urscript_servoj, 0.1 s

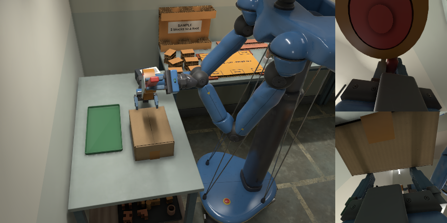R joints 6 28 60 88 -100 87, 578 -47 118, -6 100 -3, -100 -6 0, 94. L joints -25 10 137 -36 -62 -116, 572 116 376, 99 12 1, -8 70 -71, 26. Torso joints 635. Base. Camera 595 1050 1048, -9 -75 -66, -100 9 3
servoj([0.1055, 0.4853, 1.0406, 1.5320, -1.7371, 1.5218]) # right
rq_move(1) # right
servoj([-0.4336, 0.1697, 2.3982, -0.6345, -1.0861, -2.0298]) # left
rq_move(184) # left
set_torso([0.635])
set_base([0.000, 0.000, 0.0000])

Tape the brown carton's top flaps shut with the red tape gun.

servoj([0.1045, 0.4925, 1.0160, 1.4933, -1.7332, 1.4971]) # right
rq_move(0) # right
servoj([-0.5174, 0.1627, 2.3029, -0.7568, -1.0454, -1.9033]) # left
rq_move(255) # left
set_torso([0.634])
set_base([0.000, 0.000, -0.0001])
